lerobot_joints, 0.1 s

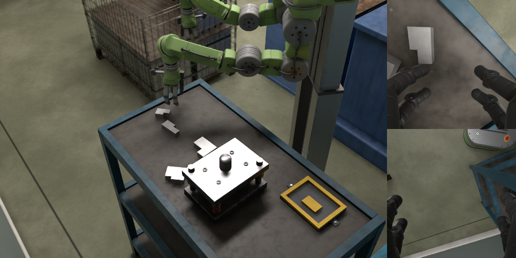R joints 16 -28 93 54 104 165 -11, 443 -300 1051, 0 0 -100, -17 99 0, 126, tips 18 -74 147, 18 74 147, -18 74 147, -18 -74 147. L joints -13 0 82 26 128 138 -148, 543 92 1029, 0 0 -100, -32 -95 0, 59, tips 18 38 147, 18 -37 147, -18 -37 147, -18 37 147. Torso joints 791. Base. Camera 543 1491 2152, -4 -73 -69, -99 10 -5
{"right_j1.pos": 15.7, "right_j2.pos": -27.9, "right_j3.pos": 92.7, "right_j4.pos": 53.7, "right_j5.pos": 104.5, "right_j6.pos": 165.0, "right_j7.pos": -10.7, "right_grip.pos": 100, "right_thumb_x.pos": 18.4, "right_thumb_y.pos": -73.8, "right_thumb_z.pos": 146.7, "right_index_x.pos": 18.4, "right_index_y.pos": 73.6, "right_index_z.pos": 146.7, "right_middle_x.pos": -18.4, "right_middle_y.pos": 73.6, "right_middle_z.pos": 146.7, "right_ring_x.pos": -18.4, "right_ring_y.pos": -73.6, "right_ring_z.pos": 146.7, "left_j1.pos": -12.9, "left_j2.pos": -0.3, "left_j3.pos": 82.5, "left_j4.pos": 25.7, "left_j5.pos": 127.6, "left_j6.pos": 137.8, "left_j7.pos": -148.2, "left_grip.pos": 47, "left_thumb_x.pos": 18.4, "left_thumb_y.pos": 37.6, "left_thumb_z.pos": 146.7, "left_index_x.pos": 18.4, "left_index_y.pos": -37.3, "left_index_z.pos": 146.6, "left_middle_x.pos": -18.4, "left_middle_y.pos": -37.3, "left_middle_z.pos": 146.6, "left_ring_x.pos": -18.4, "left_ring_y.pos": 37.3, "left_ring_z.pos": 146.6, "t1.pos": 791.5, "forward.pos": 0.0, "left.pos": 0.0, "turn_left.pos": 0.0}

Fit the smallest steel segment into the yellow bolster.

{"right_j1.pos": 15.7, "right_j2.pos": -27.9, "right_j3.pos": 92.7, "right_j4.pos": 53.7, "right_j5.pos": 104.5, "right_j6.pos": 165.0, "right_j7.pos": -10.7, "right_grip.pos": 100, "right_thumb_x.pos": 18.4, "right_thumb_y.pos": -73.8, "right_thumb_z.pos": 146.7, "right_index_x.pos": 18.4, "right_index_y.pos": 73.6, "right_index_z.pos": 146.7, "right_middle_x.pos": -18.4, "right_middle_y.pos": 73.6, "right_middle_z.pos": 146.7, "right_ring_x.pos": -18.4, "right_ring_y.pos": -73.6, "right_ring_z.pos": 146.7, "left_j1.pos": -12.8, "left_j2.pos": -0.6, "left_j3.pos": 82.9, "left_j4.pos": 25.8, "left_j5.pos": 127.4, "left_j6.pos": 137.9, "left_j7.pos": -148.4, "left_grip.pos": 47, "left_thumb_x.pos": 18.4, "left_thumb_y.pos": 37.8, "left_thumb_z.pos": 146.8, "left_index_x.pos": 18.4, "left_index_y.pos": -37.7, "left_index_z.pos": 146.6, "left_middle_x.pos": -18.4, "left_middle_y.pos": -37.7, "left_middle_z.pos": 146.6, "left_ring_x.pos": -18.4, "left_ring_y.pos": 37.7, "left_ring_z.pos": 146.6, "t1.pos": 791.5, "forward.pos": 0.0, "left.pos": 0.0, "turn_left.pos": 0.0}
